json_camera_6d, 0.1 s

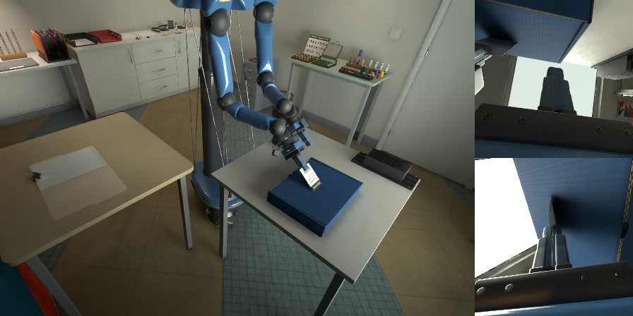R 306 46 1171, 55 83 -6, -47 37 80, 0. L 352 -72 1265, 54 84 -5, 69 -41 60, 0. Base. Camera 856, 5 -80 -60
{"right": {"position": [0.306, 0.046, 1.171], "rotation": [-0.690, 0.413, -0.595, -0.469, 0.371, 0.801], "gripper": 0.000}, "left": {"position": [0.352, -0.072, 1.265], "rotation": [-0.481, 0.358, 0.801, 0.688, -0.412, 0.597], "gripper": 0.000}, "base": [0.000, 0.000, 0.000]}

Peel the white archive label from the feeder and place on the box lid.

{"right": {"position": [0.324, 0.038, 1.145], "rotation": [-0.690, 0.414, -0.594, -0.505, 0.313, 0.804], "gripper": 0.000}, "left": {"position": [0.352, -0.072, 1.265], "rotation": [-0.481, 0.357, 0.801, 0.688, -0.412, 0.597], "gripper": 0.000}, "base": [0.000, 0.000, 0.000]}
